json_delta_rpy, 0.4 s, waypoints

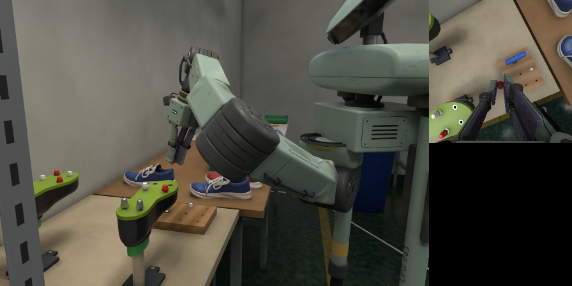R 569 -163 210, 28 -14 -95, -73 -68 -12, 12. Camera 568 680 420, -12 -97 -21, -99 12 0

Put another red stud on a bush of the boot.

{"arm": {"position": {"x": 32.4, "y": 80.2, "z": 29.4}, "rotation": {"roll": 3.8, "pitch": 8.6, "yaw": 17.8}, "grip": 0.07}}
